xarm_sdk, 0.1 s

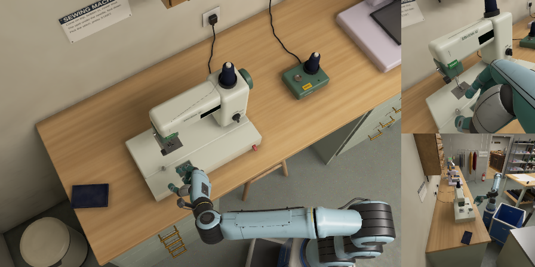R 291 613 1110, 13 74 -65, 98 -17 0, 23, tips 18 27 148, 18 84 149, 7 52 88, -12 48 79, -25 46 71. Camera -78 388 2432, 38 13 -92, 26 -97 -3
arm.set_servo_cartesian([290.8, 612.9, 1109.9, 179.7, -49.1, 80.2])
arm.set_gripper_position(172)
arm.move_thumb(17.9, 27.1, 147.6)
arm.move_index(18.1, 84.3, 149.2)
arm.move_middle(7.5, 51.7, 88.2)
arm.move_ring(-11.7, 47.7, 78.7)
arm.move_little(-25.0, 46.1, 71.0)

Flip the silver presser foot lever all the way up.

arm.set_servo_cartesian([303.1, 632.0, 1100.2, 179.7, -49.1, 80.2])
arm.move_thumb(17.7, 27.1, 147.6)
arm.move_index(18.2, 84.5, 149.4)
arm.move_middle(7.4, 51.7, 89.1)
arm.move_ring(-11.8, 47.7, 79.1)
arm.move_little(-24.7, 46.1, 71.1)
